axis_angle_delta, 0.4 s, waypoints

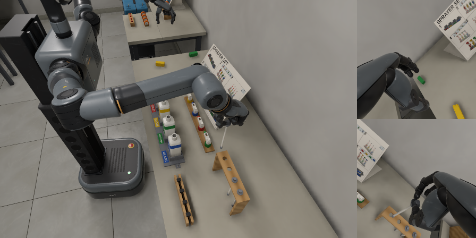R 656 -421 1147, 0 -1 -100, 95 32 0, 8, tips 18 28 108, 25 61 110, 6 45 64, -14 42 57. L 473 472 1081, -1 0 -100, -100 0 1, 68, tips 17 -4 124, 27 -89 125, 6 -89 125, -13 -41 66. Base. Camera 450 -871 1720, 5 64 -76, 100 -8 0

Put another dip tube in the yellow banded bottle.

right position: -7.5 12.2 0.2; rotation: 0.02 0.04 1.00 19.5; gripper: 0.0; thumb: 0.1 0.6 -0.3; index: -0.1 -0.7 -0.4; middle: 0.0 0.0 0.0; ring: 0.0 -0.1 0.0
left position: 0.0 0.0 0.0; gripper: 6.8; thumb: 0.0 0.1 0.0; index: 0.0 0.0 0.0; middle: 0.0 0.0 0.0; ring: 0.0 0.0 -0.1
base: 0.0 0.0 0.0
